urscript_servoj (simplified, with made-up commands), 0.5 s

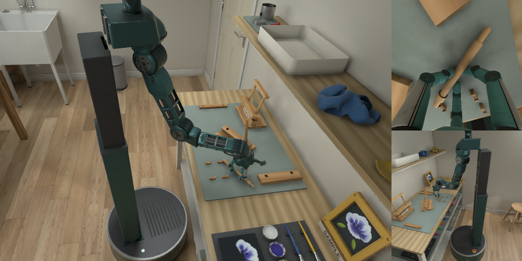R joints 43 18 78 36 -78 118, 440 -251 26, -1 3 -100, -95 -30 0, 24, tips 0 -15 154, 20 12 152, -20 11 153. Torso joints 743. Base. Camera -144 -913 1035, 33 68 -66, 92 -39 6
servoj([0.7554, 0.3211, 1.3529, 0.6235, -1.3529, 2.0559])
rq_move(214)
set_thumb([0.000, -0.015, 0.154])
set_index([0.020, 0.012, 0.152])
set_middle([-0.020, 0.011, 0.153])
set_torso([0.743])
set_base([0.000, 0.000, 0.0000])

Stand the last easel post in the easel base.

servoj([0.7553, 0.3194, 1.3845, 0.6175, -1.3791, 2.0739])
rq_move(240)
set_thumb([0.000, 0.007, 0.141])
set_index([0.016, 0.010, 0.150])
set_middle([-0.012, 0.008, 0.150])
set_base([0.000, 0.000, 0.0001])
